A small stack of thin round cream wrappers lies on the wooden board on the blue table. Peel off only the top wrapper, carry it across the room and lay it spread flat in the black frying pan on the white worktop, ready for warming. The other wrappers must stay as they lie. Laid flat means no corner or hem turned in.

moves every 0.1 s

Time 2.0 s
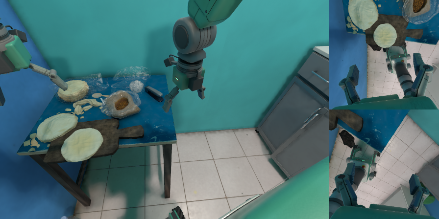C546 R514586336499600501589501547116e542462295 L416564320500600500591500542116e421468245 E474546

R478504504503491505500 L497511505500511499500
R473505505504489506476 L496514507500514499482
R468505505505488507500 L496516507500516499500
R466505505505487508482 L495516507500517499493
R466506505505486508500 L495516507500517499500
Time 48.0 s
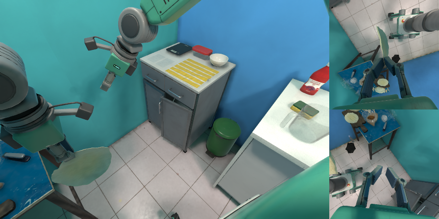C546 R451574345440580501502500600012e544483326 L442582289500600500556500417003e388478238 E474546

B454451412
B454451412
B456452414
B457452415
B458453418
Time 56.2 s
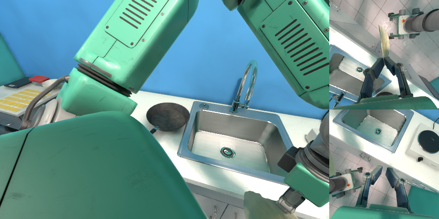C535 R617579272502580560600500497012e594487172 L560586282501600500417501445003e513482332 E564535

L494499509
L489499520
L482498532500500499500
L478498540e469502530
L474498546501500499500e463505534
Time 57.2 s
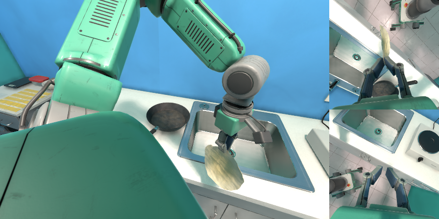C535 R617579272502580560600500497012e594487172 L540586322504600501417504445003e479487358 E564535

L474498548e450521523
L474498549502500500500e450523519
L474498549e450526516
L475497549502500499500e450530513
L475497549e450543514
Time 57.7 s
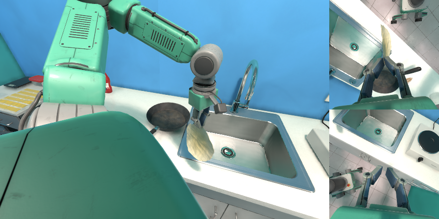C535 R617578272502580560600500497012e595488172 L527586347506600501417506445003e450501368 E564535

L474498549502500500500e452563516
L475499547502500500500e457582515
L477500544502500500500e468594510
L477501543502500500500e480591502
L476503544e483568494
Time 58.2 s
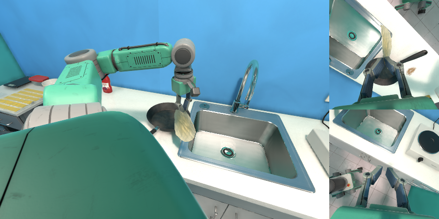C536 R617579272502580560600500497012e595488171 L516587371508600502417508445003e430545373 E564535

L476504543e487538492
L476504541502499501500e486517492
L477505540e487507493
L478506540502500500500e486501493
L478508541e488500494
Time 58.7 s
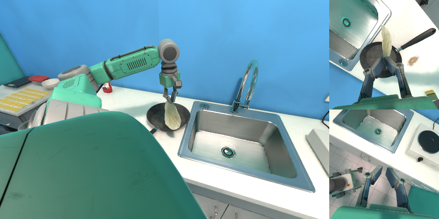C535 R617578272502580560600500497012e595488171 L505591393508600504417508445003e422558369 E564535

L479508541502500500500
L479508540
L480507538502500499500
L483506531
L487504523
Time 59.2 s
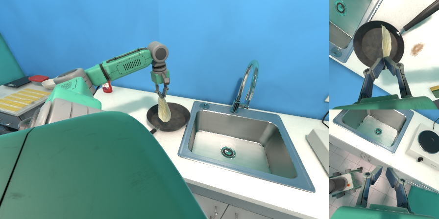C536 R617578272502580560600500497012e595488171 L495597412509600505417510445003e419560366 E564535

L492500513
hold
L499497499
hold
hold
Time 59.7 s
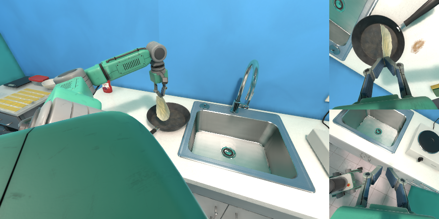C535 R617578272502580560600500497012e595488171 L494597414508600505417510445003e419560366 E564535

hold
hold
L499496498
hold
hold
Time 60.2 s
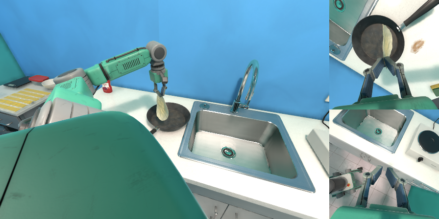C535 R617578272502580560600500497012e595488171 L494597414508600505417510445003e419560366 E564535

hold
hold
hold
hold
hold
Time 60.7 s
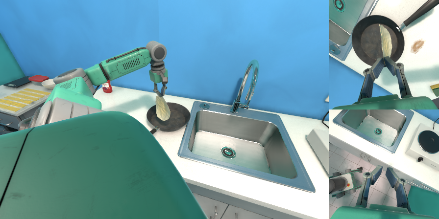C536 R617578272502580560600500497012e595488171 L494597414508600505417510445003e419560366 E564535

hold
hold
hold
hold
hold
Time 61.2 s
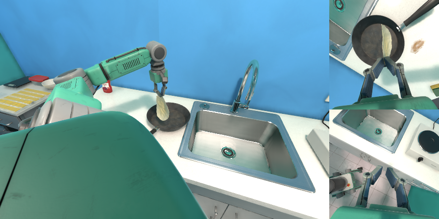C536 R617578272502580560600500497012e595488171 L494597414508600505417510445003e419560366 E564535

hold
hold
hold
L497506496
L494515493
L492523492
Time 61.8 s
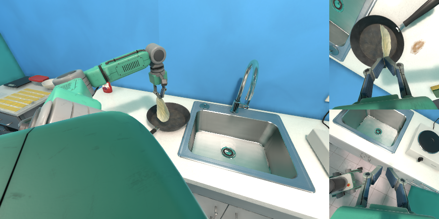C535 R617579272502580560600500497012e595488171 L493600413508600505417510445003e417562365 E564535

L493525493e495512494
L498526497e498507497
L504525501e503500502
L509524505
L513523507
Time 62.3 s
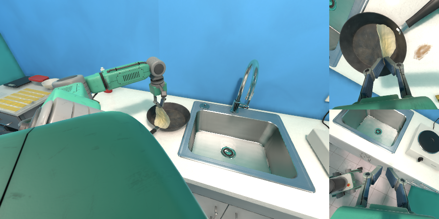C535 R617578272502580560600500497012e595488171 L493614413508600505417510445003e417564364 E564535

L516521509500500500500
L517520509499500501500
L517519509499500502500
L516518510499500502500
L514516510499500502500
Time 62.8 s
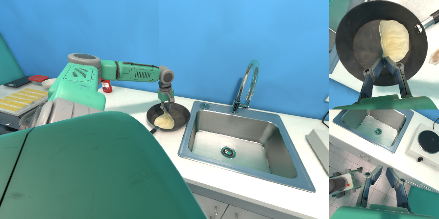C536 R617578272502580560600500497012e595488171 L502626419505600503417506445003e431545373 E564535

L513513509499500502500
L509508504
hold
hold
hold
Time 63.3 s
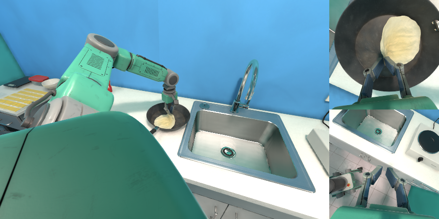C536 R617578272502580560600500497012e595487171 L506631422503600502417504445003e443536376 E564535

hold
hold
L503502505499500502500
L507506511497500504500
L511509514497501505500
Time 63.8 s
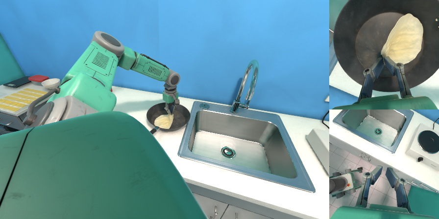C535 R617578272502580560600500497012e595488171 L507632424500600500417500445003e450534378 E564535

L511510514497501505500
L509510512497500505500
L507508510497500505500
L505507509498500504500
L505506507499500503500
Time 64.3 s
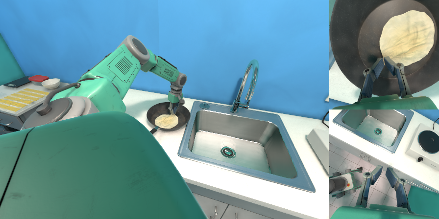C536 R617578272502580560600500497012e595487171 L512638431491599494417489445003e470539378 E564535

L503503503
hold
hold
hold
hold
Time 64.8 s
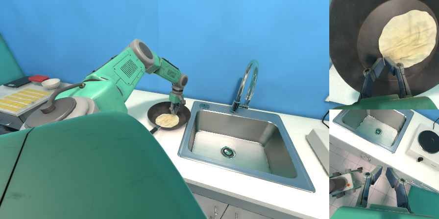C536 R617578272502580560600500497012e595487171 L513640432490599493417488445003e473541378 E564535

hold
L499498498500500500513
L498497498500500499500
L498498499502501497500
L498498499504500493500
L498499497506500491500
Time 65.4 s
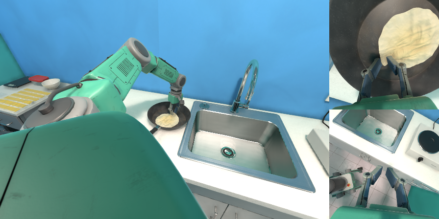C536 R617578272502580560600500497012e594487171 L512640432496600497417495445016e469539378 E564535

L498498497507500490500
L502498499506500491500
L506499502505500493500
L509499504503500495500
L509498504502500497500
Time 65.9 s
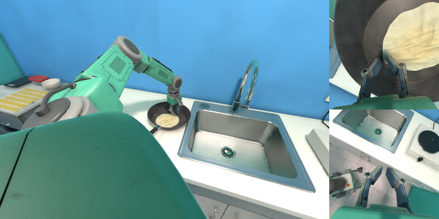C536 R617578272502580560600500497012e595487171 L515641434509599505417510445016e462538379 E564535

L507492503
L503485500
L500474498500500500500
L497465496499500502500
L495456496498500504500
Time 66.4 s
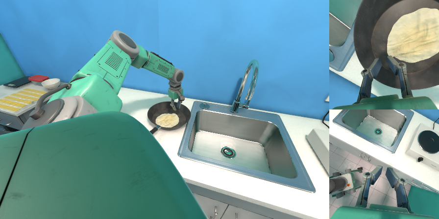C536 R617578272502580560600500497012e595487170 L516630434508600505417509445016e460534378 E564535

L493451494497500505500
L493449488e483487498
L493450481
L490456471499500501500
L487464463
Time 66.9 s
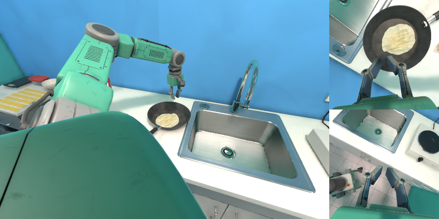C536 R617578272502580560600500497012e595488171 L513606426504600503416505445016e446528376 E564535

L488475461e462521494
L490483464e468535495
L492491477
hold
hold
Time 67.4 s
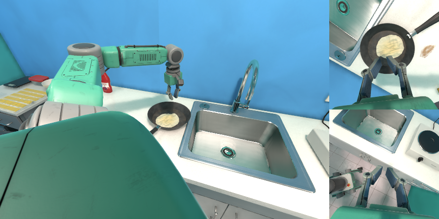C536 R617578272502580560600500497012e595488171 L510601415504600502416505445016e432540374 E564535

L499498497500500500500
L499498497
hold
L498498498500500500503
L499501499500503500500
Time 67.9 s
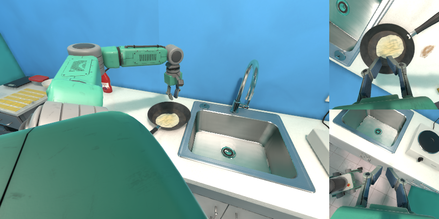C535 R617578272502580560600500497012e595488171 L510601415504600502416505446016e432540374 E564535

L499504499500507500509
L499507500500511501500
L499509501500514501507
L499511502500516500500
L499512502500517500507
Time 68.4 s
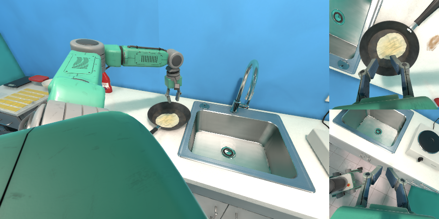C535 R617578272502580560600500497012e595488171 L510607416504600501406504466036e434538374 E564535

L499512502501517500500
L499512501501517500506
L499513502501517501500
L499512502500517501507
L500512502500518500500
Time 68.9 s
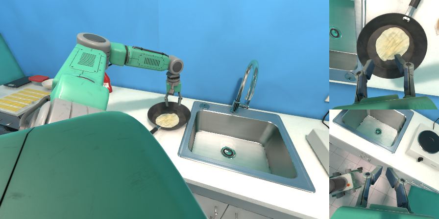C536 R617578272502580560600500497012e595488171 L510614418503600500400503497053e439534375 E564535

L500512502500518500506
L499512502501517500500
L499512502501517500507
L499512502500517500500
L500512502500517501507
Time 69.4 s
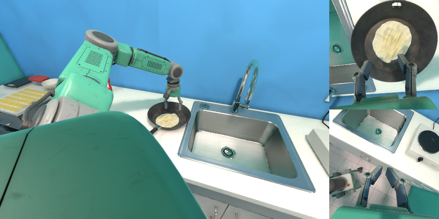C536 R617578272502580560600500497012e595488171 L510622420502600500404502528070e444533376 E564535

L500512502501517501500
L500512501501518500506
L499511502500517500500e513505503
L499512502500517500500e513507503
L499513501500516501503
